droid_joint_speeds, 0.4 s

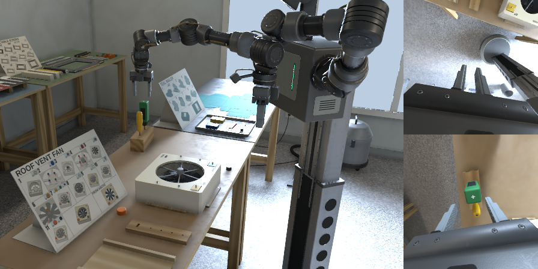R joints 105 54 -133 46 -73 27 21, 512 -679 267, 0 0 -100, -88 48 0, 64. L joints 142 46 -122 129 -75 32 -50, 404 315 454, 0 0 -100, -61 -79 0, 20. Torso joints 927. Base. Camera 1016 1317 878, -36 -85 -38, -93 38 3

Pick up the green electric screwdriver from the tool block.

[-0.03, 0.04, 0.05, 0.05, 0.02, -0.05, 0.10, 0.42, 0.00, -0.01, 0.00, 0.00, 0.00, 0.00, 0.01, 0.82, 0.000, 0.000, 0.000, 0.000]
